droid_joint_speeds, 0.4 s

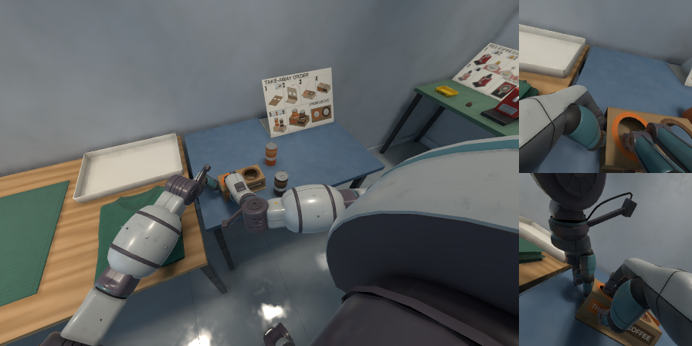R joints 21 52 -51 124 -31 -72 89, 560 -252 53, 50 -13 -85, 82 -24 52, 23, tips 21 37 152, 30 81 154, 7 80 153. L joints 49 14 -62 90 30 -58 80, 623 -226 17, -21 -61 -77, -96 -1 28, 0, tips 22 -44 155, 26 -57 153, 9 -56 79. Torso joints 544. Base. Head -38 50. Camera 119 -46 719, 51 -40 -76, -62 -79 0

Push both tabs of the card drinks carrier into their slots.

[-0.04, -0.02, -0.02, -0.05, -0.15, 0.04, 0.08, 0.94, 0.000, 0.000, 0.000, 0.000, 0.000, 0.000, 0.000, 0.000, 0.000, -0.06, 0.07, 0.05, -0.04, 0.25, 0.30, -0.07, 1.00, 0.000, 0.000, 0.000, 0.000, 0.000, 0.000, 0.000, 0.000, 0.000, 0.003, 0.000, 0.000, 0.000, 0.00, 0.00]
